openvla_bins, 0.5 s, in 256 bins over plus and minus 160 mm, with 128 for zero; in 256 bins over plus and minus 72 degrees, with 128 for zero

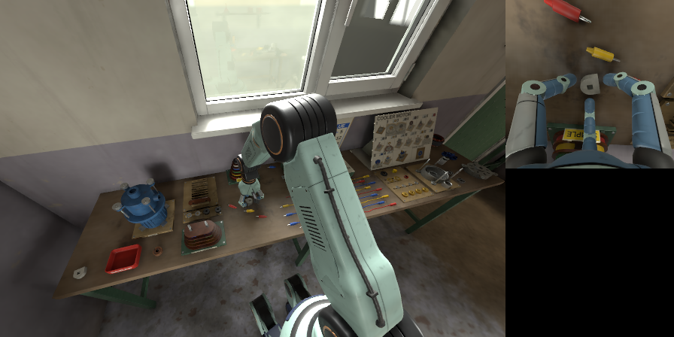R -15 149 811, 0 69 72, -99 -12 11, 47, tips 0 -31 146, 27 16 146, -27 16 147. Base. Head -26 46. Camera 1428, 0 -70 -72

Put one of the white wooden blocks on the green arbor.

128 131 132 128 128 128 53 128 133 128 125 126 128 131 126 128 128 128 128 128 128
